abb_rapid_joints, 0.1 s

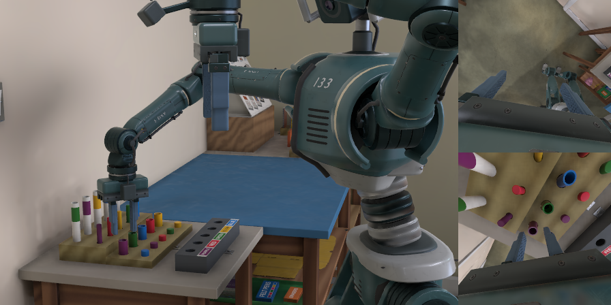R joints 98 45 -122 86 -82 63 -75, 508 -285 75, 1 0 -100, -92 -38 -1, 37. L joints -3 124 23 98 127 -101 19, 358 402 436, 0 0 -100, 0 -100 0, 110. Torso joints 426. Base. Camera 451 1312 563, -12 -97 -19, -99 12 -1
T_ROB_R: MoveAbsJ [97.6,44.7,-122.5,86.1,-82.2,63.1,-74.6], vmax, fine, tool0;
T_ROB_R: g_MoveTo 36.6;
T_ROB_L: MoveAbsJ [-2.7,123.8,22.5,97.5,126.8,-101.5,19.1], vmax, fine, tool0;
T_ROB_L: g_MoveTo 110.0;
Set_torso [425.8];
Set_base [0.0,0.0,0.0];

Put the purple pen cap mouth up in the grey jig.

T_ROB_R: MoveAbsJ [95.7,43.3,-122.4,84.1,-82.1,62.3,-75.0], vmax, fine, tool0;
T_ROB_L: MoveAbsJ [-2.9,123.9,22.6,97.4,126.8,-101.4,19.0], vmax, fine, tool0;
Set_base [-0.1,-0.1,0.0];
